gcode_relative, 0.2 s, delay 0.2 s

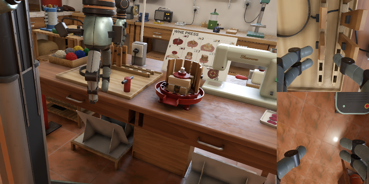R 246 -270 279, 0 -9 -100, -5 99 -9, 54, tips 0 -36 145, 12 35 146, -12 35 146. L 167 673 178, 0 0 -100, 40 92 0, 32, tips 0 25 145, 12 -24 146, -12 -24 147. Base. Camera 345 -691 470, -3 91 -41, 99 6 8

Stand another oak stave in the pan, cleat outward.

T1 G91 G1 X0.0 Y0.0 Z0.0 A0.0 B0.0 C0.0 S55.0
T2 G91 G1 X-0.6 Y-1.0 Z-10.5 A0.1 B0.4 C-0.1 S18.0
T2 M100 (thumb) 0.0 -3.0 0.0
T2 M100 (index) 0.0 3.5 0.0
T2 M100 (middle) 0.0 3.6 0.0
